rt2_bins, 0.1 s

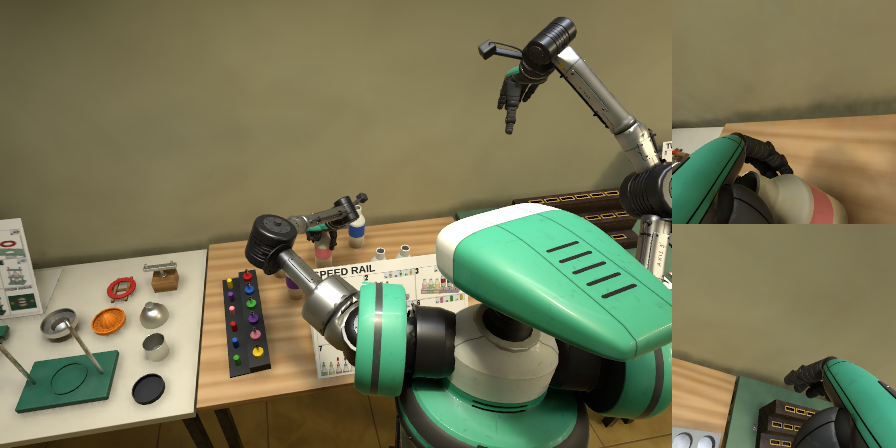R 496 -57 606, 0 0 -100, 100 -9 0, 96, tips 15 -12 123, 21 106 124, 4 106 125, -13 107 122, -28 104 102. L 574 374 108, 0 0 -100, -55 -84 0, 51, tips 15 -12 124, 24 -78 126, 6 -79 126, -10 -40 66, -22 -39 59. Base. Camera -404 235 1049, 75 7 -66, 10 -100 0

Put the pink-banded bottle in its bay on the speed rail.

0 128 128 128 128 128 128 0 128 128 128 128 128 128 128 128 128 128 128 128 128 128 128 128 128 128 128 128 128 163 128 120 127 127 131 127 128 131 127 128 128 127 129 128 126 128 128 128
